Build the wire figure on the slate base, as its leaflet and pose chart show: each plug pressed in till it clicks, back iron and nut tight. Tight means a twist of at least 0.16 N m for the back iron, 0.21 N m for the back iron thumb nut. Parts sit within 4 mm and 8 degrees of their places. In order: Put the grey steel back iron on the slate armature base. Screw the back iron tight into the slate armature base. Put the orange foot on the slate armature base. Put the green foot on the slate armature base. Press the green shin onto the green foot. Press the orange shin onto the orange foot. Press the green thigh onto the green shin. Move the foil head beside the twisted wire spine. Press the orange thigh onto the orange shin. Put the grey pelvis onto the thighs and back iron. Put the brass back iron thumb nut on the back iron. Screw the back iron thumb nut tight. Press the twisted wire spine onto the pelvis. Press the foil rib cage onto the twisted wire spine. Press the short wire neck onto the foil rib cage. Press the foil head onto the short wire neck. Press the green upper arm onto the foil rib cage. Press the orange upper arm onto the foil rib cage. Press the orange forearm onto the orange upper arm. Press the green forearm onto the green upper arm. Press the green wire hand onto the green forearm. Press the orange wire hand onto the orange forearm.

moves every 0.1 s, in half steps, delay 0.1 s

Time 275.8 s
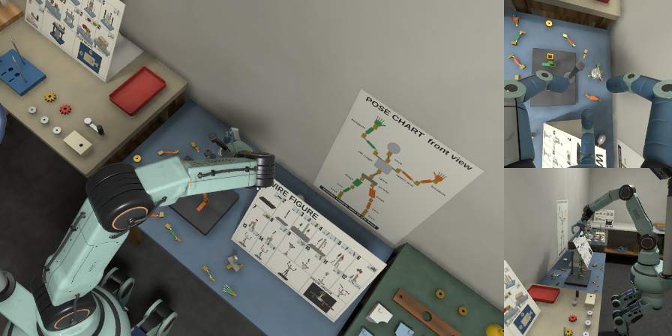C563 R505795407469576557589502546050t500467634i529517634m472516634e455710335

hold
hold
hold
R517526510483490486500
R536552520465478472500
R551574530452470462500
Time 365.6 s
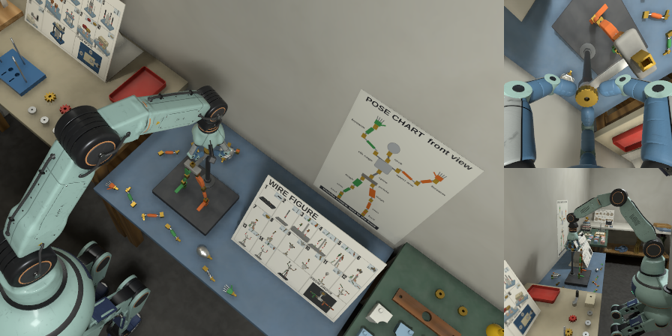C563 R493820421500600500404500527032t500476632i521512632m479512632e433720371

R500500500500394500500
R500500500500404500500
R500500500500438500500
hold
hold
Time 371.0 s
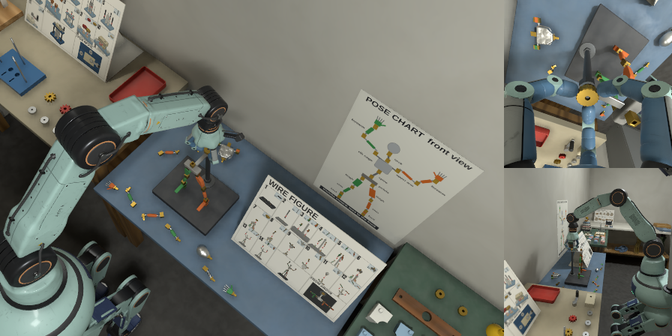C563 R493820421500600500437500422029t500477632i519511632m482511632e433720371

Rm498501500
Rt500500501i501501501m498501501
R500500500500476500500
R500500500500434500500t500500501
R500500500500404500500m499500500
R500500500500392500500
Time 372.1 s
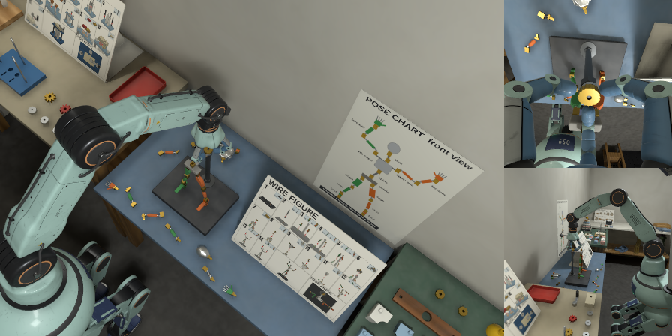C563 R493820421500600500553500415033t500475633i521512633m479512632e433720371

R500500500500392500500
R500500500500392502500
R500500500500392502500
R500500500500392500500
R500500500500392500500
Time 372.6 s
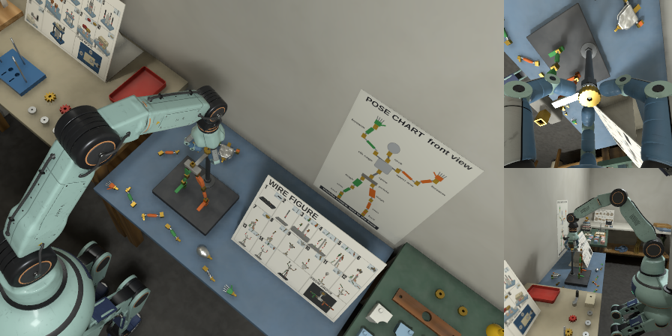C563 R493820421500600500600500501033t500475633i521512633m479512632e433720371

R500500500500392502500
R500502500500390502500
R500502500500390500500
R500500500500390500500
R500500500500390500500
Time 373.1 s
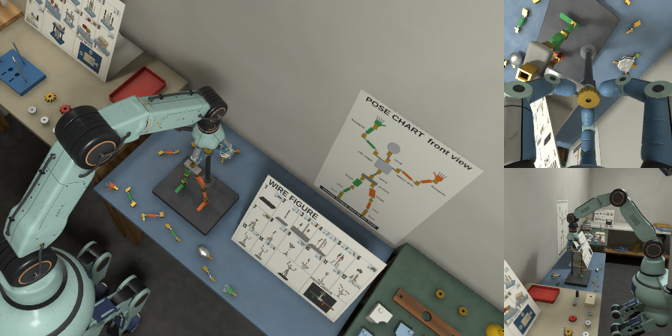C563 R493820421500600500552500585033t500475633i521512633m479512632e433720371

R500500500500394500500
R500500500498392500500
R500500500498390500500
R500500500500392502500
R500500500500392502500
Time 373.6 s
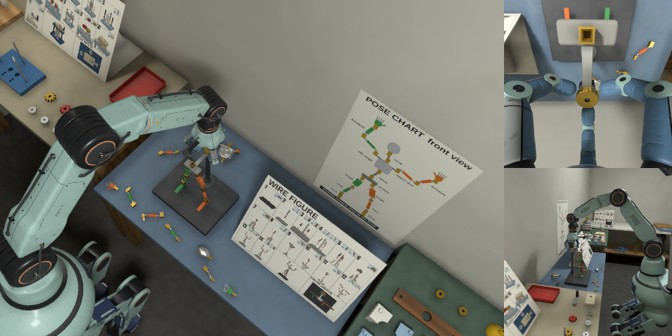C563 R493820421501600500454501589033t500475633i521512633m479512632e433720371

R500500500500392500500
R500500500500390500500
R500500500500416500500
R500500500500458500500
hold
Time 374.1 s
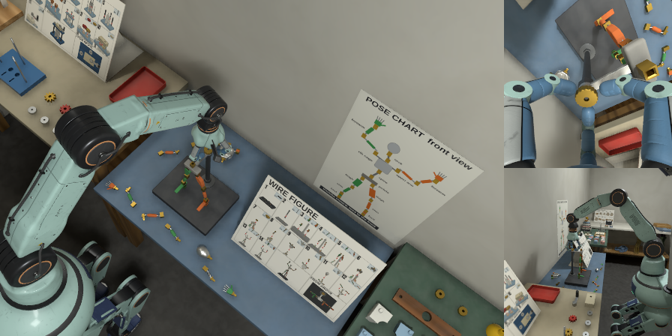C563 R493820421501600500401501512033t500475633i521512633m479512632e433720371

hold
Rt500505500i496497500m504497500
hold
Rt500505500i495497500
Rt500499500i495498500m504498500
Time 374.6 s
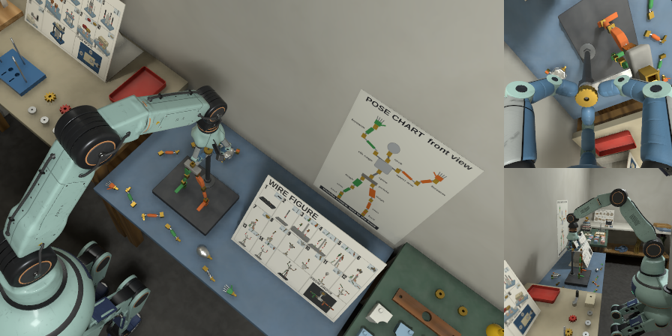C563 R493820421501600500401501510026t500479633i518510633m482510632e433720371

R500500500500502500500i499500500m501500500
R500500500500506500500t500504497i493496495m507496496
R500502500500514500500t500511494i487492490m513492491
R500502500500532500500t500514491i482490485m518490486
R500500500500550500500t500513492i483491487
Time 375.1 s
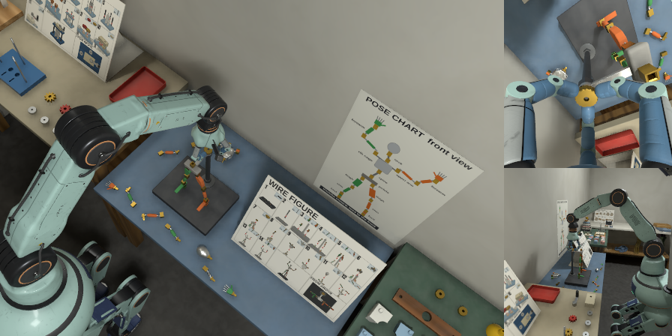C563 R493820421501600500401501515022t500480632i515509632m484510632e433720371

R500498500500574500500
R500498500500596500500t500512493i484491488m515490488
R500498500500604498500m515489488
R500498498500606498500
R500498498500606500500
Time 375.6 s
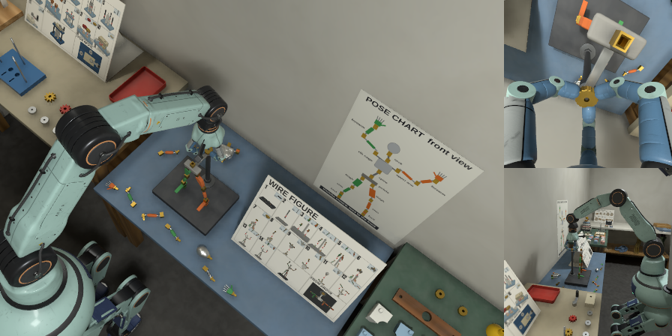C563 R493821421501600500437501577021t500481631i515509631m485510631e433720372

R500498498500608500500
R498498498500606500500
R498498498502608498500
R498498498502608498500
R498498496500606500500
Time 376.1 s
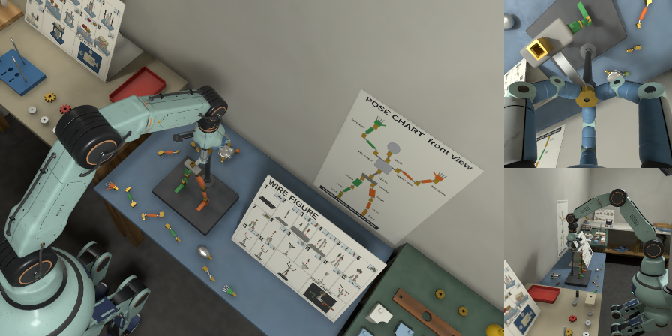C563 R494821421501600500531500595021t500481631i514509631m485510631e433720372

R498498498500608500500
R496498498500606500500
R496498498500606500500
R496498498500608498500
R496498498500606498500
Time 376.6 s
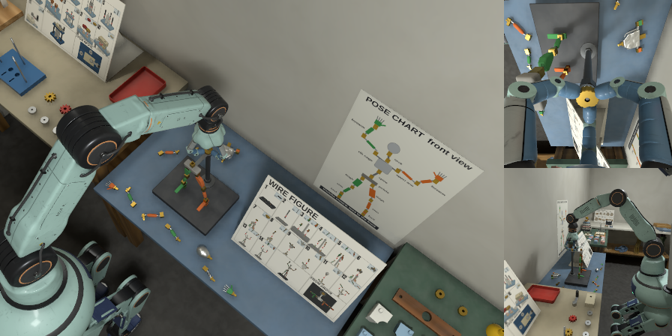C563 R494821421500600500599500516021t500481631i515508631m486511631e433720372

R496498500500606498500m513486488
R496498500500606500500
R496498500500610498500i481494488m511484488
R498498502500610498500
R498496502500608498500i479497488m508482489
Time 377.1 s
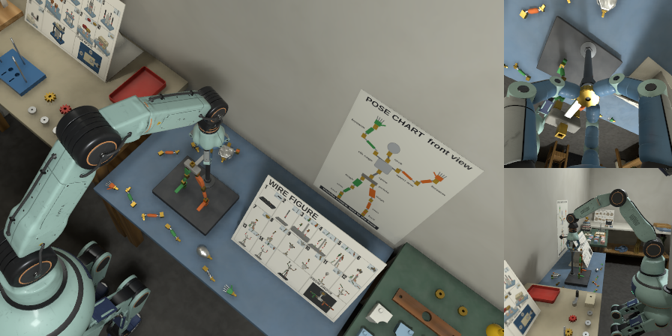C563 R494821421500600500575500434021t500481631i518505631m490514631e433720371

R496498500500610500500i479500488m507479488
R494496499500602498500i480504489m506477487
R496496500500564498500
R498496498i477509489m506476487
R498496498500506500500
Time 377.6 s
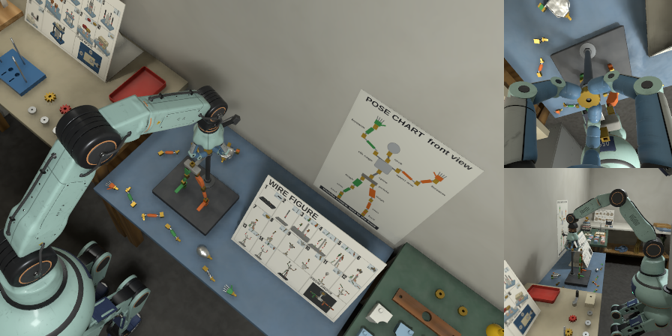C563 R494821421500600500497500400021t500482631i518498630m490516631e433720372

Ri476511489m505474487
Rt500508495i481508492m505480490
Rt500503499i494501498m503495498
Rt500499500i501500500m500501500
Rt500497500i503502500m497501500
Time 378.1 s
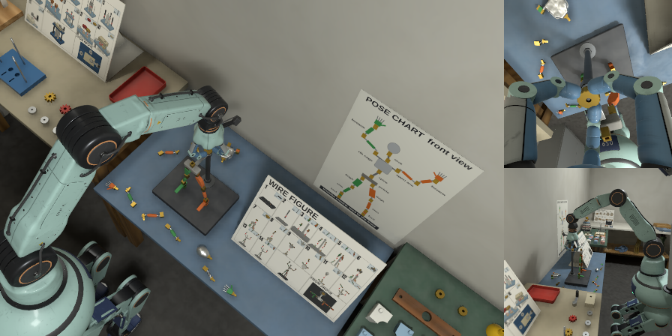C563 R494821421500600500497500400021t500482631i518498631m490516631e433720372

Rt500495500i503504500m495501500
Rt500492500i506510500m490502500
Rt500492501i504515501m490498501
Rt500497501i503514501m492496501
Rt500501501i499508501
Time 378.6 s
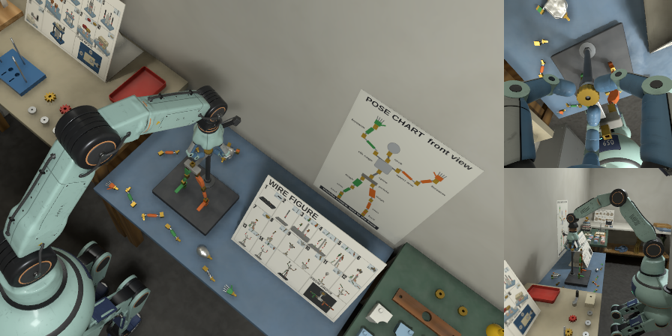C563 R493820421500600500496500400037t500472632i525508632m481517632e433720371

Ri498502501
Rm499499501
hold
Ri499500500
hold
R500498500
R500484500
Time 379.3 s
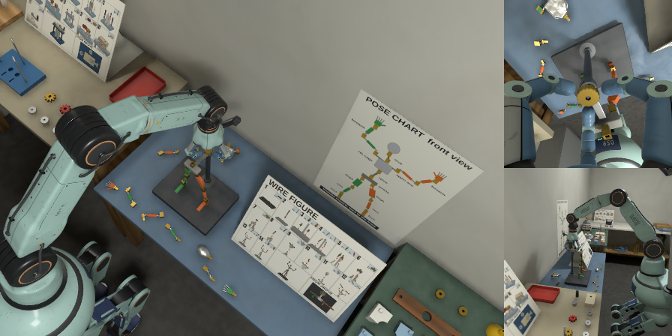C563 R493820421500600500496500400036t500474633i523513633m478513633e433720371

R500472500
R500480500
R500492500
hold
hold
R505478489500496500500t500505500i496497500m504497500
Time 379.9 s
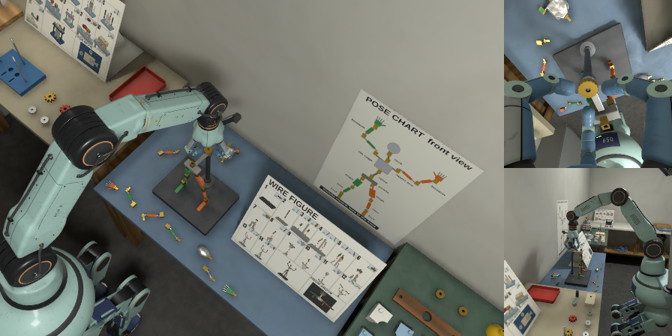C563 R493816421500600500496500400036t500474633i523513633m478513633e432719371

R515460472498490502500
R531474439498482504500i496497500m504497500
R544504412497472506500t500503500i496498500m503498500
R546534401497468506500t500501498i495498497m505497497
R542554400497468506500t500502500i498499500m502499500
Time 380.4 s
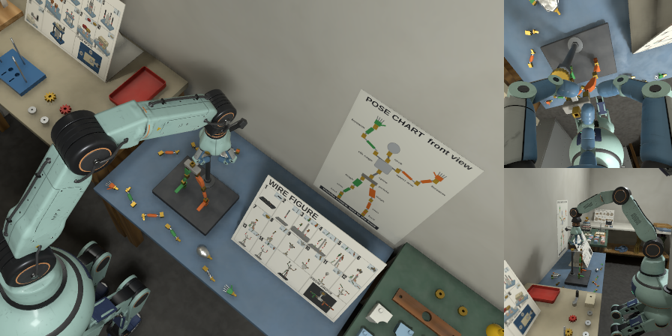C563 R499812409498600499510499400026t500479633i519510633m482510633e433717366

R537568402499468506500t500502498i495497497m505497497
R535576405501470506500t500501501i501500501m499501501
R531582405504472504500
R529582407504472502500
R529580409502472500500i501501501
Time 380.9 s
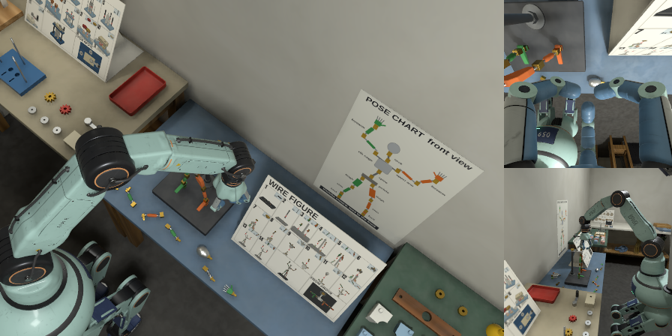C563 R509831382493600498538501407020t500481632i516509632m485509632e444722359

R527582406502472498500
R527580406504472496500
R524576410505474494500
R521568418503476492500
R518560430501478492500
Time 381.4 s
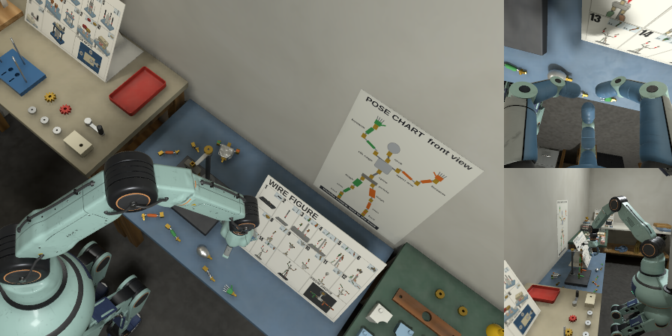C563 R516853357495600500560503420022t500481633i517509632m484510632e457731351

R515548443499482494500
R511536457499486494500
R507520477
hold
R500500500
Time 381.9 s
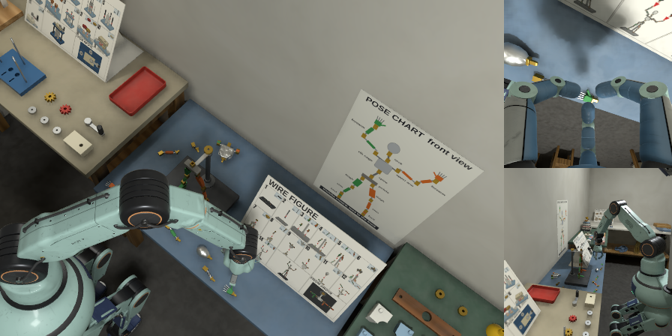C563 R520864343500600500571500430022t500481633i517509632m484510632e463737345

hold
hold
B495504503
B486512507
B476521512
B470526515
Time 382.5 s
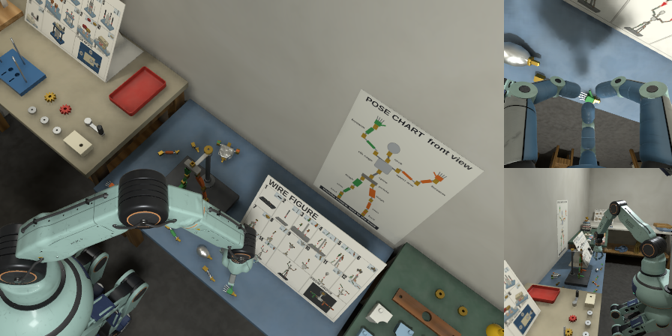C563 R518865344500600500572500430022t500481633i517509632m484510632e459737345

B468528516
B471526515
B477520512
B486512507
hold
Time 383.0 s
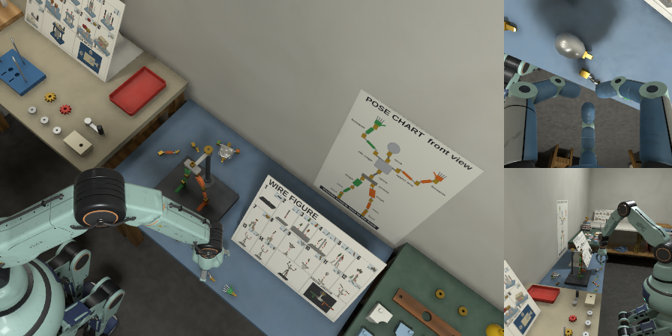C563 R496864346500600500575500434022t500481633i517509632m484510632e439737344

hold
hold
hold
hold
hold
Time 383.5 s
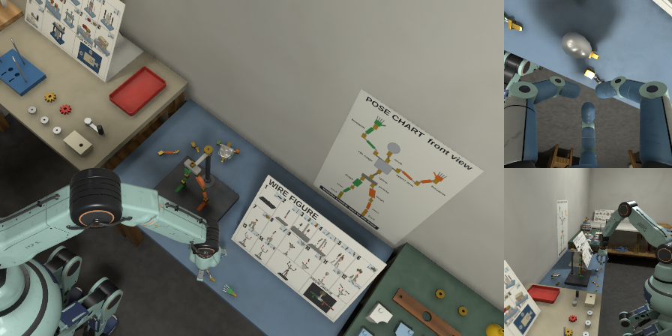C563 R495864346500600500576500435022t500481633i517509632m484510632e437737344

hold
R500520500
R502540500
R504552500
R502550500
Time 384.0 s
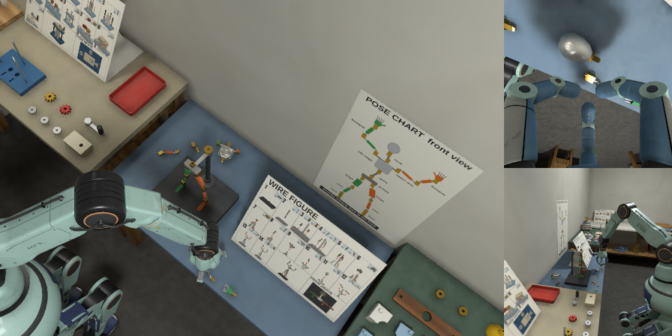C563 R495870347500600500576500435022t500481633i517509632m484510632e439740345

R502546498
R502540498
R500532500
R500522500
R500512500
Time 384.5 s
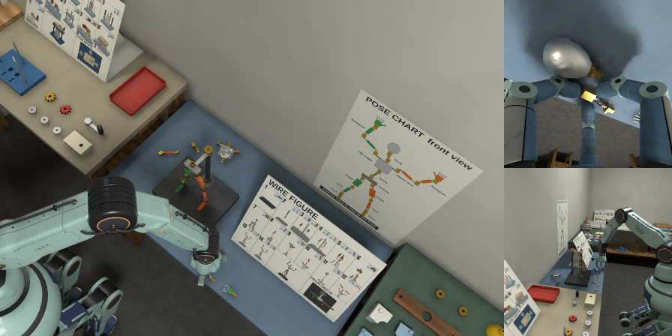C563 R496881346500600500576500435022t500481633i517509632m484510632e444749345

R500504500
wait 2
Rt500505500i496498500m504498500
hold
Rt500505500i496498500m504497500
Rt500504500i496497500m504497500
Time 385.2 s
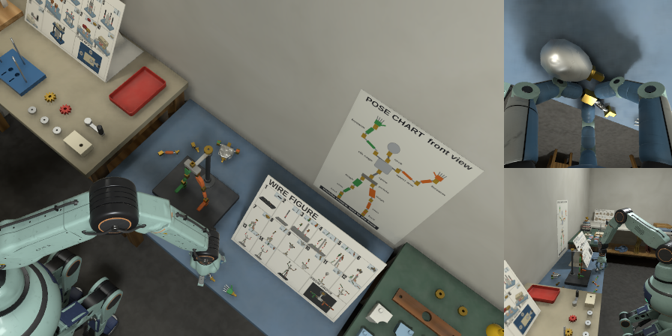C563 R496882346500600500576500435017t500485633i514508633m486509632e444749345

Rt500504500i498499500m502499500
Rt500501499i498499499m502499499
Rt500504496i493496494m507496494
Rt500507494i488494491m511494491
Rt500508494i487493490m513493490
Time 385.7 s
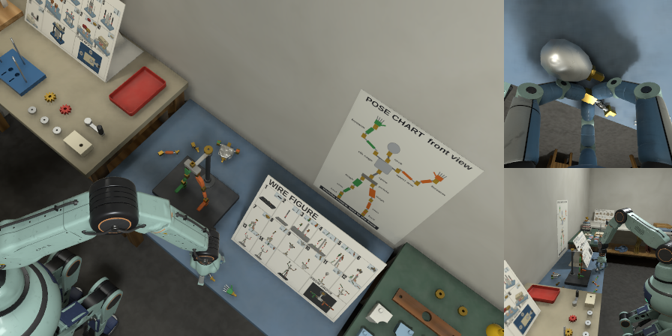C563 R496882346500600500576500435012t500488632i513507633m487507632e444749345

Rt500507495i487494491
Rm513494491
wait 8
R500500500
R500496500
R500488500i486495491m513495491
R500480500
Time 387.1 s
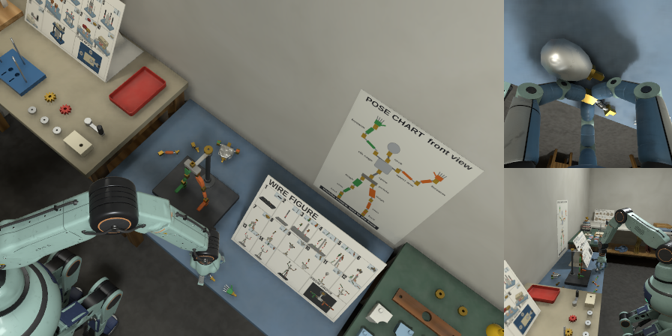C563 R496881346500600500576500435011t500488631i513506633m487506632e444748345

R500470500
R500468500t500505497i486495489m514495490
R500478500
hold
hold
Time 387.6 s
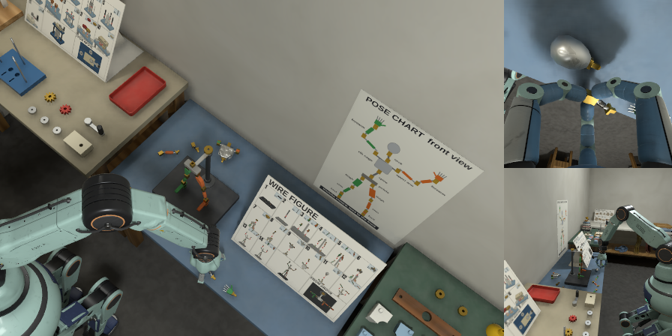C563 R496875346500600500576500435011t500489631i513506633m487506632e442744345

hold
R499476508506506501500
R498450520512514499500
R498426538524530499500t500504498i485496489m514496490
R496412554538544500500
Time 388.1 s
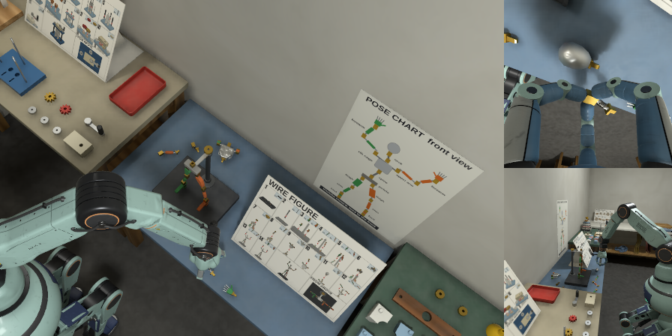C563 R495865351501600509567506426011t500489631i513506633m487506632e438737344

R496404566548552501500
R496400570556556504500
R498398574560556505500m515496490
R498398574562554505500
R497398576564552503500
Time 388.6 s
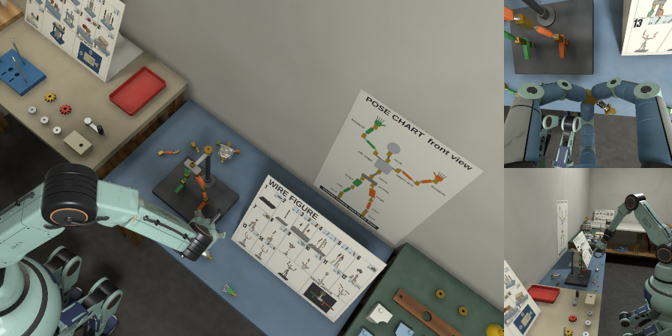C563 R495838371515584553526548416010t500489631i513506633m488506632e426722340

R497400576564548503500i484496488
R495402576564546501500m515496489
R495400578566544500500
R493404578564540499500
R491408579563538499500t500503499m514496490
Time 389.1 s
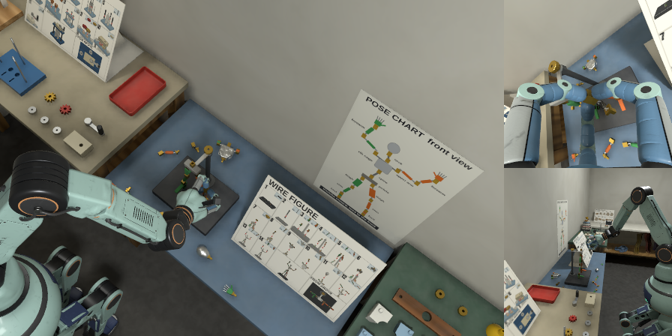C563 R495812391540548578498586448010t500489631i513506632m488507632e416715342

R485424575555534498500
R480442568547528497500
R480472548530518497500
R484496530516510498500m515496489
R490506513i485497489
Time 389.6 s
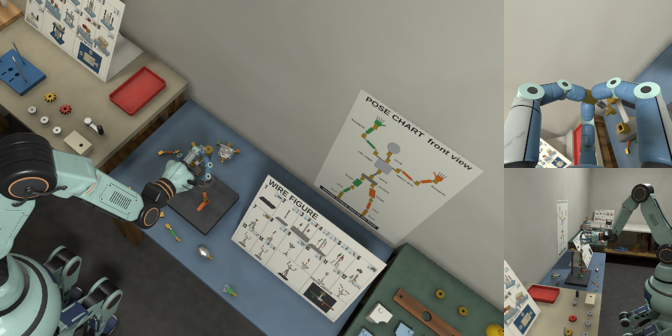C563 R491796407560516578491599487010t500489632i513506632m488507632e409712349

R496504504502500500500
Rt500502499
Ri484497489m514496490
Rm515496489
R490506499502500498500
